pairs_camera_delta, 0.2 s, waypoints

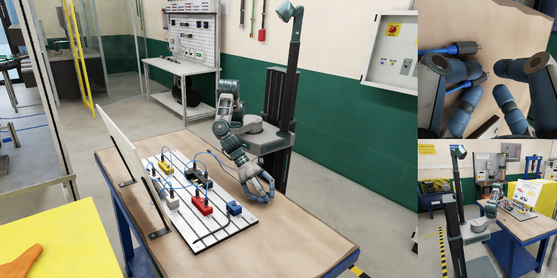R 230 235 1078, 53 82 -23, -22 -14 -97, 25, tips 0 -22 156, 23 0 157, 0 23 157, -21 0 156. Base. Camera 706, -1 -90 -43

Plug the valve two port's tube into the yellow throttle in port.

position x=-2 y=+6 z=+3 rotation rx=+0.4 ry=+0.0 rz=+0.1 grip=-11 thumb thumb_x=+0 thumb_y=+3 thumb_z=-2 index index_x=-10 index_y=+0 index_z=-6 middle middle_x=+0 middle_y=-11 middle_z=-6 ring ring_x=+8 ring_y=+0 ring_z=-5 | base forward=+0 left=+0 turn_left=+0.0
